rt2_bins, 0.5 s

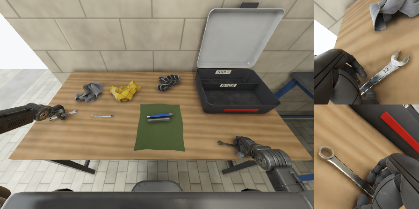R 319 -409 2, 0 -1 -100, 97 -23 0, 14, tips 14 21 90, 14 59 92, 5 36 63, -8 34 56, -18 33 50. L 516 578 1, 0 0 -100, -92 -40 0, 13, tips 15 -21 90, 14 -57 91, 5 -36 63, -8 -34 56, -18 -33 50. Base. Head 0 52. Camera 127 1 611, 62 0 -79, 0 -100 0

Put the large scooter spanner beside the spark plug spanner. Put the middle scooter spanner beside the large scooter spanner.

0 128 129 126 128 128 128 211 128 128 128 128 128 128 128 128 128 128 128 128 128 128 128 128 128 126 128 128 128 213 128 128 128 128 128 128 128 128 128 128 128 128 128 128 128 128 128 128 128 128
